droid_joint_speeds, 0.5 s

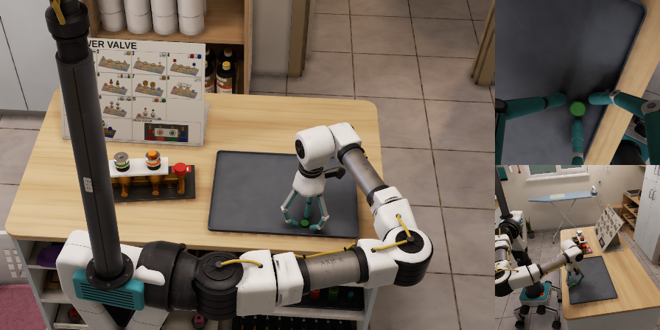R joints 90 70 -86 105 -92 90 37, 477 -329 17, 0 0 -100, -100 4 0, 35, tips 0 -24 199, 21 12 200, -21 12 200. Torso joints 303. Base. Camera -690 -415 1495, 66 14 -74, 21 -98 1

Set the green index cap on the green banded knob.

[0.00, 0.00, 0.00, 0.00, 0.00, 0.00, 0.00, 0.85, 0.000, 0.008, 0.000, -0.008, -0.004, 0.000, 0.010, -0.004, 0.000, 0.000, 0.000, 0.000, 0.000]
